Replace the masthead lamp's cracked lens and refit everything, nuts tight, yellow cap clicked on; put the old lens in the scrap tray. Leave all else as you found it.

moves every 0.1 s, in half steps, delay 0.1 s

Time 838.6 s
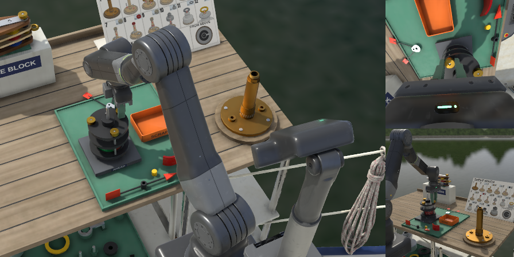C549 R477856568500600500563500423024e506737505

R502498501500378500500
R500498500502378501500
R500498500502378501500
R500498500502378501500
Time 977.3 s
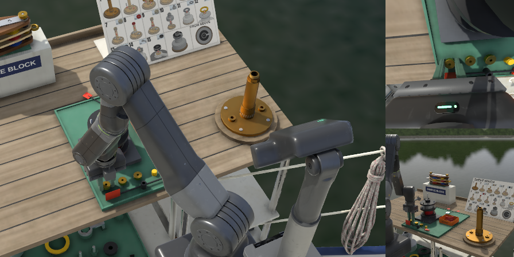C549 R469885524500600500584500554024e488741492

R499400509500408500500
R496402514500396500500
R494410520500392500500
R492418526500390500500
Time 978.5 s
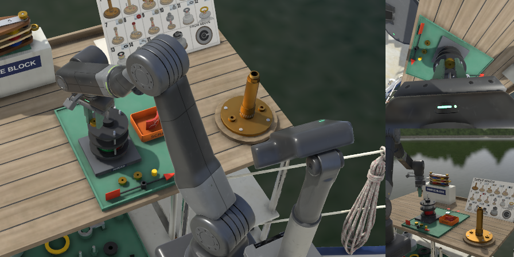C549 R458847554500600499404500527024e502733494

R490530534502460501500
R497520508502480501500
R502510497502460501500
R501508498502426501500
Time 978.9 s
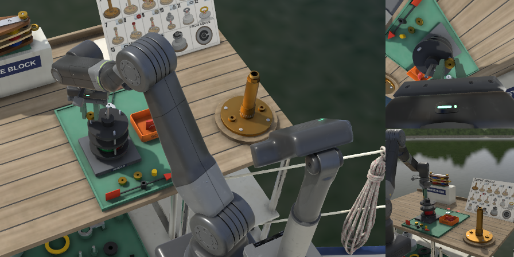C549 R456852558500600500400500504024e499737498

R503508499500410500500
R503508499500412500500
R501506498500444500500
hold
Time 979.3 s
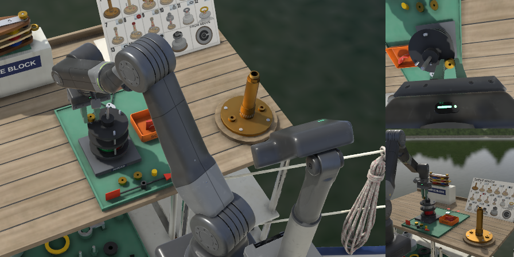C549 R456854558500600500416500446024e498738498

hold
hold
R501506498
R501514498500508500500
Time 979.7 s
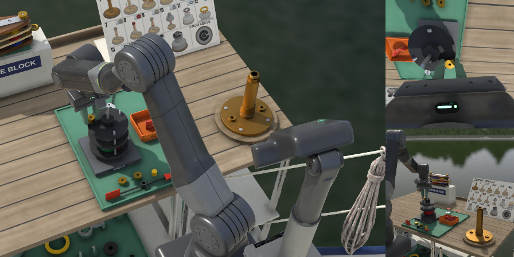C549 R456855558500600500417500444024e498738499

R502510501500550500500
R500502500502594501500
R500502500502616501500
R500502500499622502500
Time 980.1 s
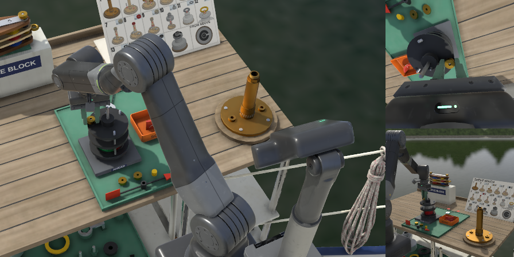C549 R457856558500600500400500507024e497738499

R500502500499624502500
R500502500500624500500
R500502500500622500500
R500502500502622501500
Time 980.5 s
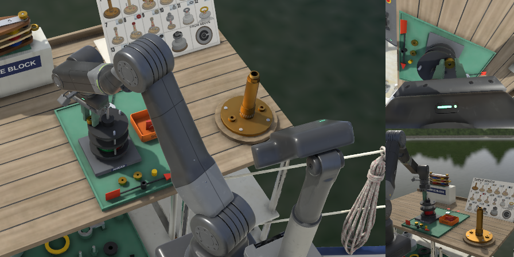C549 R456856558500600500444500583024e497739499

R500502500500624500500
R500502500500624500500
R500502500502622501500
R500502500500622500500
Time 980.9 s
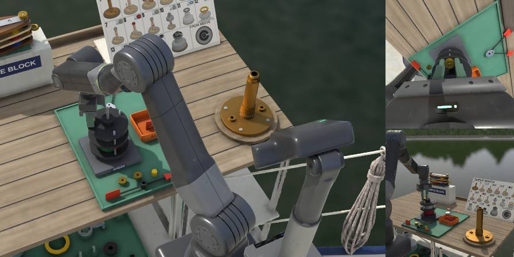C549 R456856558500600500519500598024e497739499

R500502500499624502500
R500502500502624501500
R500502500500622500500
R501502498499622502500
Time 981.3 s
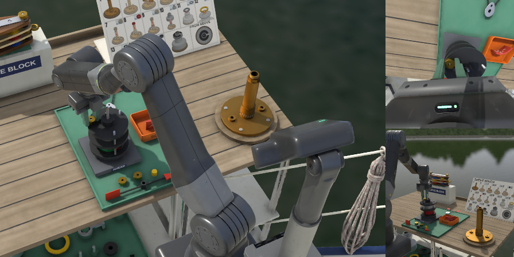C549 R457856558500600500593500536024e497739499

R501502498502622501500
R500502500502624501500
R500502500499624502500
R500502500499622502500
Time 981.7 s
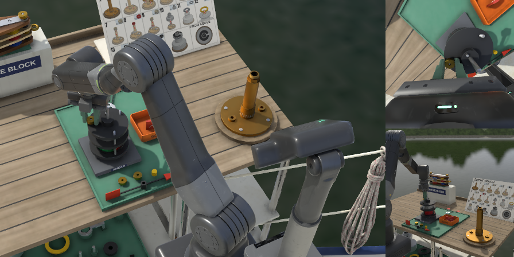C549 R457856558500600500586500449024e497739499

R500502500502622501500
R500502500502624501500
R500502500502624501500
R500502500501622503500
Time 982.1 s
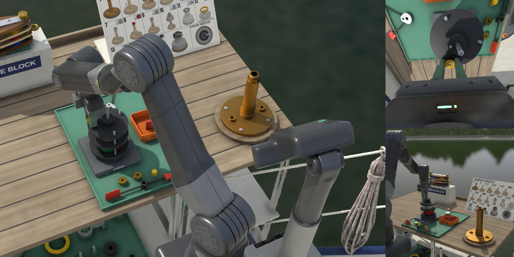C549 R457856558500600500525500403024e497739499

R500502500501622503500
R500502500500614500500
R500502500500574500500
hold
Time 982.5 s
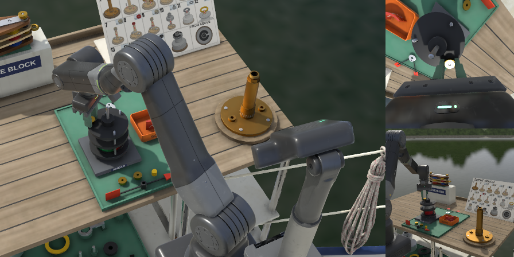C549 R457856558500600500451500413024e497739499

hold
hold
R500502500502502501510
R500502500502502501507
hold
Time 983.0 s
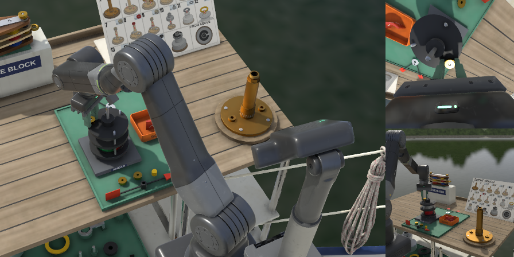C549 R457856558500600500450500413024e497739499

R500502500500500500500
hold
hold
R504496498500474500500
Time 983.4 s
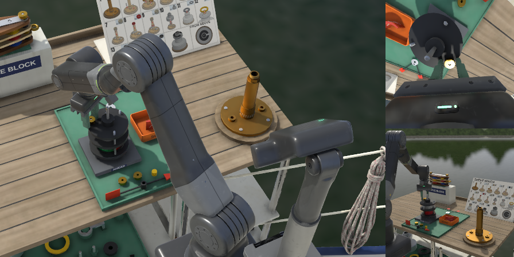C549 R456857558500600500450500413031e497739499

R504498498500426500500
R503498499502392501500
R501498498502380501500
R501498498500378500500
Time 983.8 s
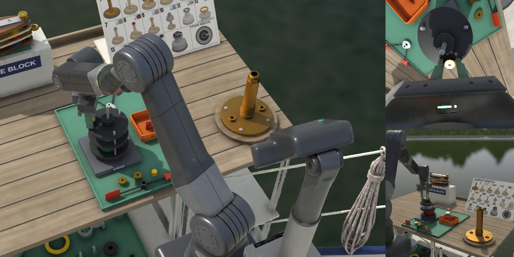C549 R456857558500600500517501401031e497738499

R501500498500378500500
R503500499500378500500
R503498499500378500500
R503498499500380500500
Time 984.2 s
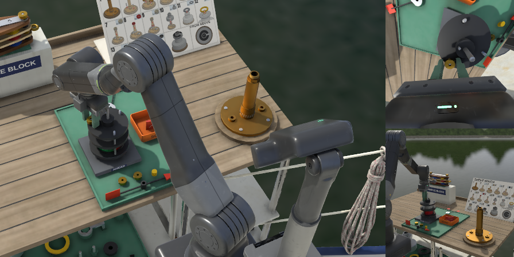C549 R456857558500600500588500452031e497739499

R503498499500380500500
R501498498501378498500
R501498498501378498500
R501500498500380500500
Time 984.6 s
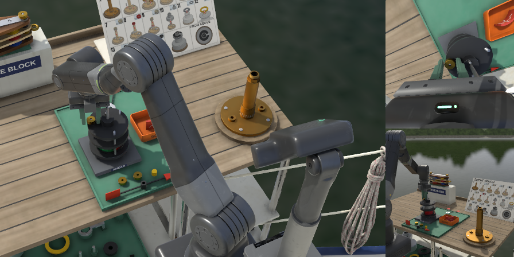C549 R456857558500600500587500549031e497739499

R503500499500380500500
R503498499500378500500
R501498498500378500500
R501498498500378500500
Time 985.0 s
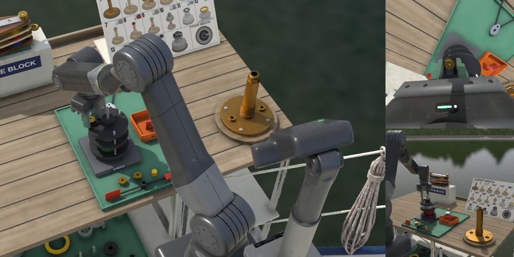C549 R456857558500600500527500596031e497739499

R503498499500378500500
R503498499502380501500
R503498499502380501500
R501498498500378500500
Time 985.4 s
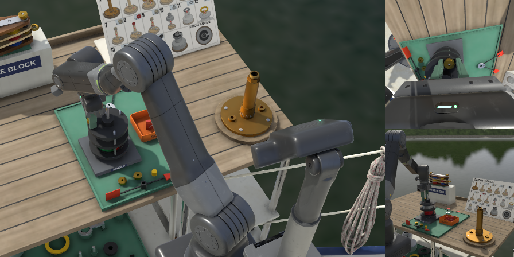C549 R456857558500600500442500581031e497739499

R501498498500378500500
R503500499500380500500
R503498499502380501500
R503498499502378501500
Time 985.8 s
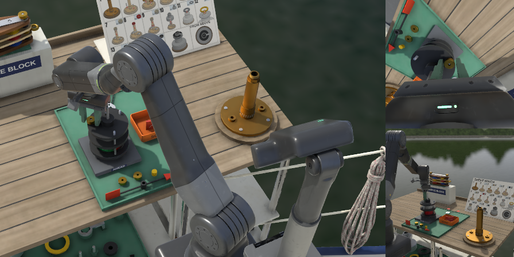C549 R456857558500600500400500505031e497739499

R501498498501378498500
R501500498501406498469
R501500498500454500500
R503498499
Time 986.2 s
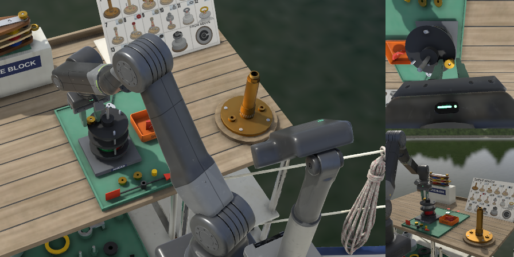C549 R456857558500600500418500443031e497739499

hold
R503498499500500500500
hold
R503498499500526500500
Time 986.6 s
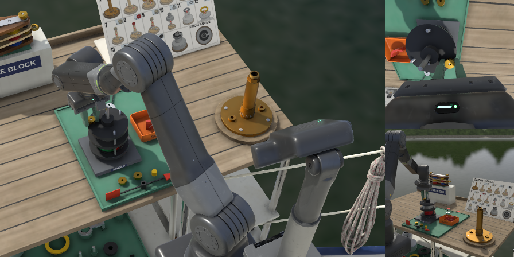C549 R456857558500600500418500443023e497739499

R503498499500574500500
R501498498500608500500
R501498498500620500500
R501498498499622502500
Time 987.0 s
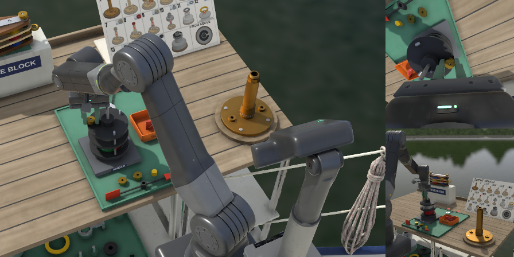C549 R457857558500600500400500508023e497739499

R501498498499622502500
R501498498500622500500
R500498500500622500500
R500498500502620501500
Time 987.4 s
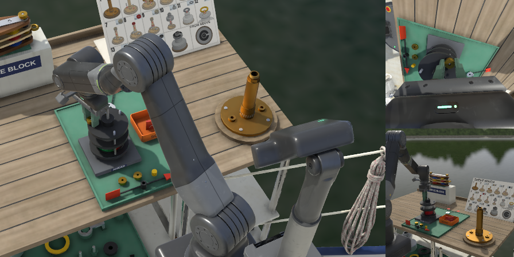C549 R457857558500600500454500589023e497739499

R500498500502620501500
R498498499500622500500
R499498502500622500500
R499498502502622501500
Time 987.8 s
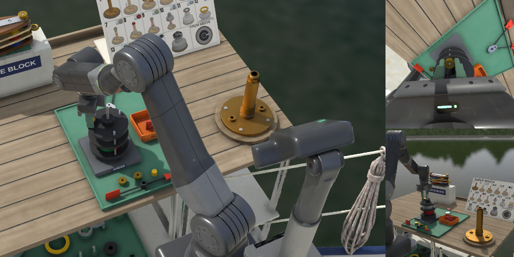C549 R457857558501600500541500591023e497739499

R499498502502622501500
R499498502502622501500
R499498502502620501500
R499498502502620501500
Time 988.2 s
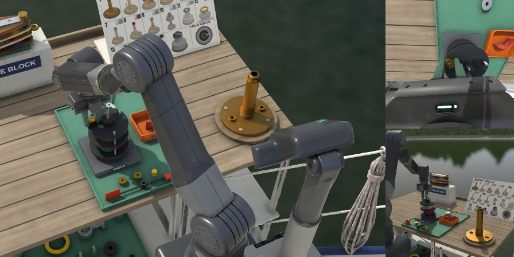C549 R457857558500600500597500525023e497739499

R501498503502622501500
R501498503502622501500
R501498503502622501500
R501498503502622501500
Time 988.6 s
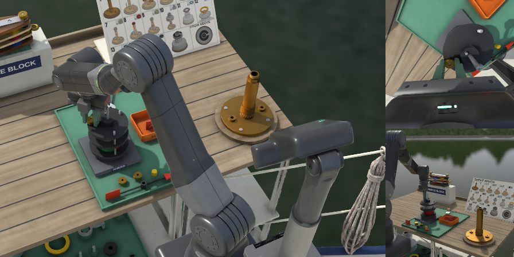C549 R456857558500600500586500449023e497739499

R502498504500622500500
R503498502500620500500
R503498502500620500500
R503498502500622500500
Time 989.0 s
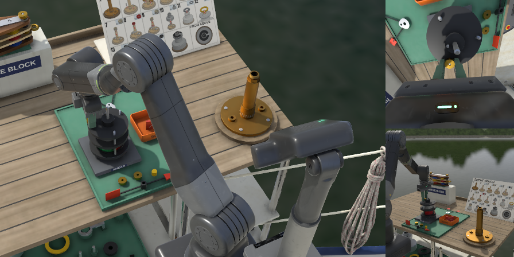C549 R456857558500600500514500401023e497739499

R503498502500622500500
R503498499500594500500
R503498499500546500500
R503498499500514500500
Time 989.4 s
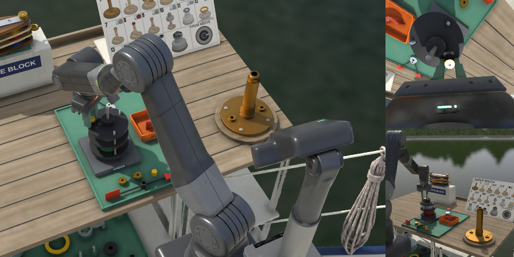C549 R456857558500600500451500413023e497739499

hold
hold
R503498499500498500510
R503498499500498500508
hold
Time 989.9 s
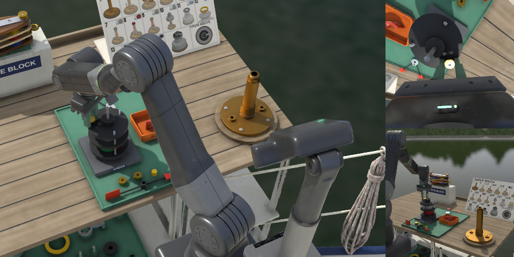C549 R456857558500600500450500413023e497739499

hold
hold
hold
R503498499500474500500
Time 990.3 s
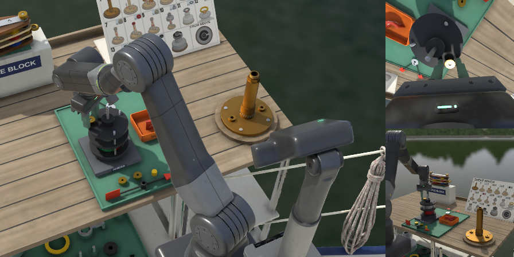C549 R456857558500600500452500412031e497739499

R503498499500426500500
R501498498500392500500
R501500498500380500500
R501500498500378500500
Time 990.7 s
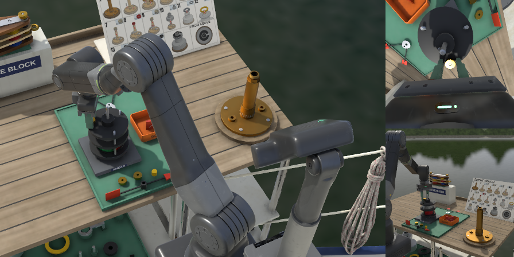C549 R456857558500600500528500404031e497739499

R503498499500380500500
R503498499502380501500
R503498499502378501500
R501498498500378500500
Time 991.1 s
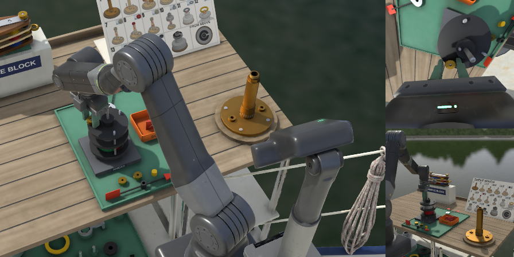C549 R456857558500600500593500462031e497739499

R501498498501378498500
R501498498501378498500
R504498498500380500500
R503498499500380500500
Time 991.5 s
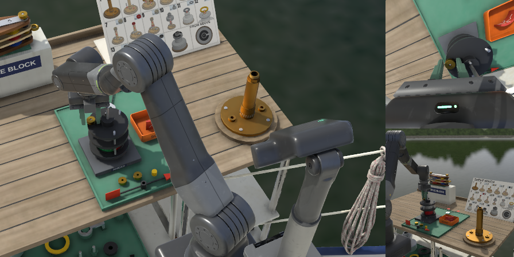C549 R456857558500600500592500539031e497739499

R503498499500378500500
R501498498500378500500
R501500498500380500500
R501500498500380500500
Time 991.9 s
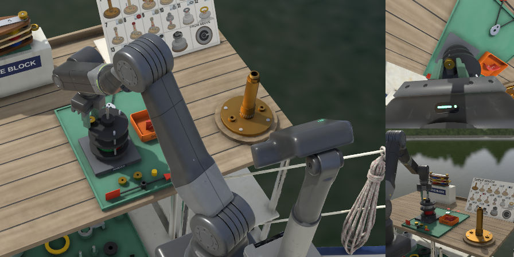C549 R456857558500600500516500599031e497739499

R503498499500378500500
R503498499502378501500
R503498499502378501500
R501498498501378498500
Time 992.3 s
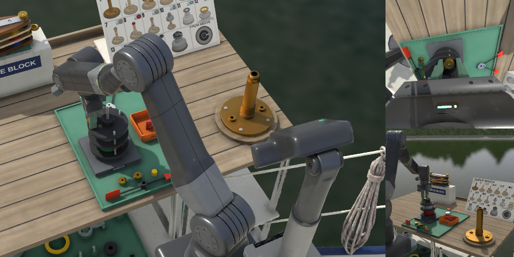C549 R456857558500600500441500581031e497739499

R501498498501380498500
R501500498500380500500
R503498499500378500500
R503498499500378500500
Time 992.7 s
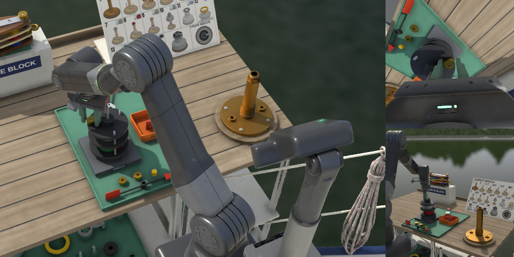C549 R456857558501600500400501493031e497739499

R501498498502380501500
R501498498502406501469
R503498499500452500500
hold
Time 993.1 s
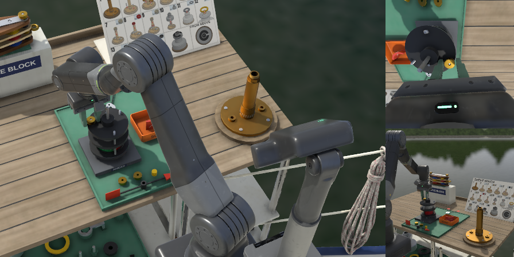C549 R456857558500600500418500443031e497739499

hold
hold
hold
R504498498500528500500
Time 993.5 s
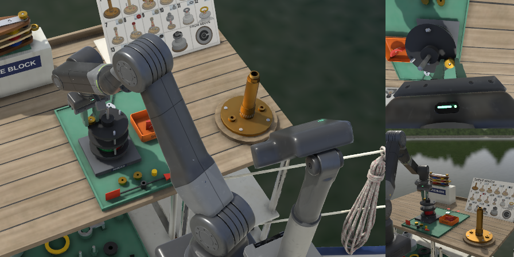C549 R456857558500600500418500443023e497739499

R504498498500574500500
R502498497500608500500
R502498497499620502500
R501498498499622502500
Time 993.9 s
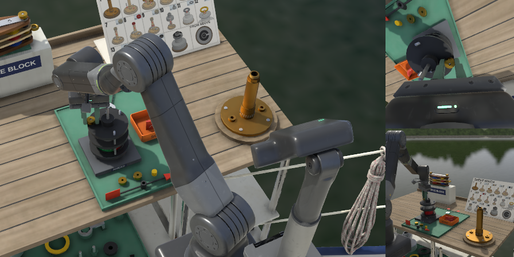C549 R457857558500600500400500508023e497739499

R501498498500622500500
R499498497500622500500
R499498497499622502500
R498498499499620502500
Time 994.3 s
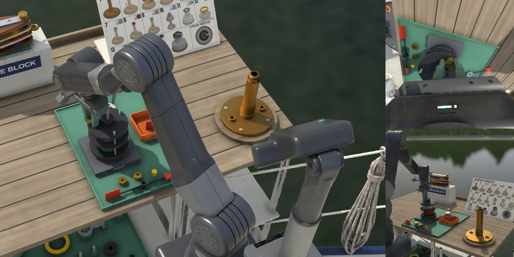C549 R457857558500600500454500589023e497739499

R498498499500620500500
R498498499500622500500
R497498501501622503500
R497498501501622503500
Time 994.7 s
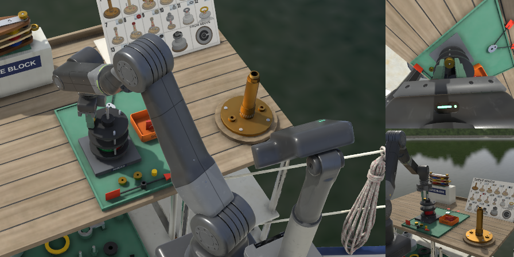C549 R457857558500600500541500591023e497739499

R499498502502622501500
R499498502502620501500
R498498503502620501500
R498498503502622501500
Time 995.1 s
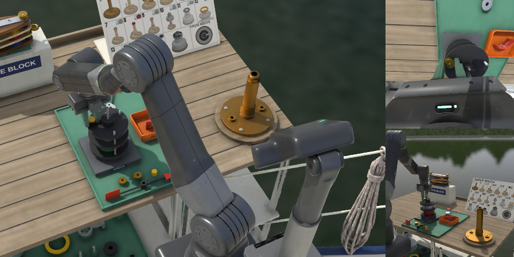C549 R457857558500600500597500525023e497739499

R499498504502622501500
R501498503502622501500
R501498503502622501500
R502498504500622500500
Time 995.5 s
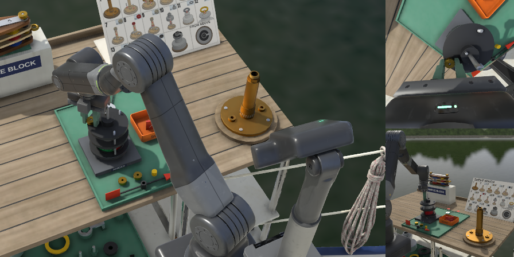C549 R456857558500600500580500440023e497739499

R502498504500620500500
R503498502502620501500
R503498502502622501500
R503498502500622500500
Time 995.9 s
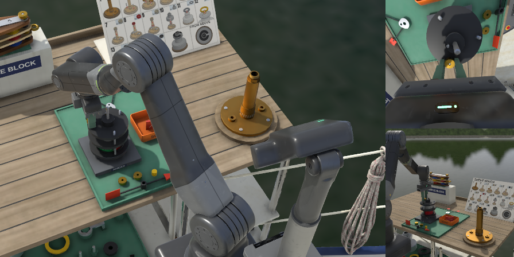C549 R456857558500600500502500400023e497739499

R504498501500622500500
R504498501500594500500
R504498501500546500500
hold
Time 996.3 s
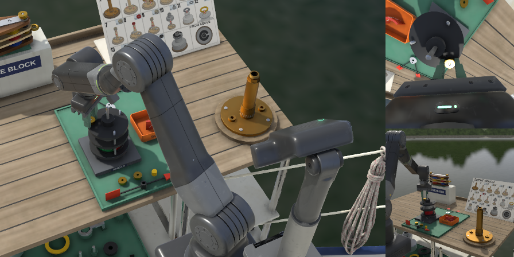C549 R456857558500600500451500413023e497739499

R503498499500502500500
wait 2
R503498499500500500510
R503498499500500500508
hold
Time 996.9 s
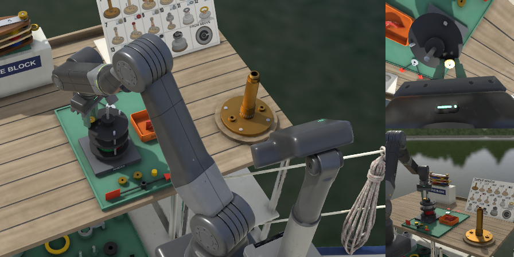C549 R456857558500600500450500413031e497739499

hold
R503498499500474500500
R503498499500428500500
R503500499500394500500
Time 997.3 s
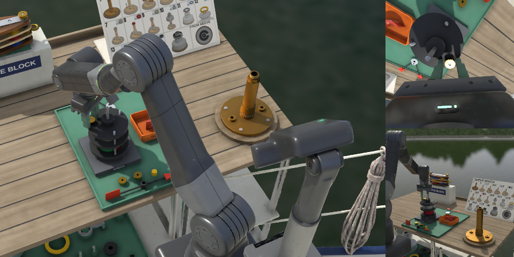C549 R456857558500600500463500407031e497739500

R501500498502384501500
R501498498502384501500
R502498497500384500500
R503498499500384500500
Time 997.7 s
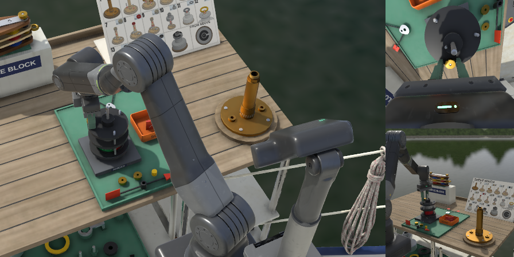C549 R456857558500600500555500416031e497739499

R503498499500384500500
R503498499500408500469
R501498498500454500500
hold
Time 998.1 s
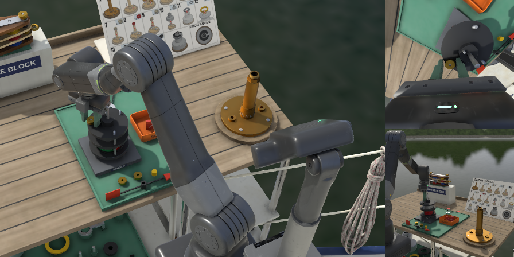C549 R457857558500600500593500464024e497739500

hold
hold
hold
R501498498500526500500
R501498498500572500500
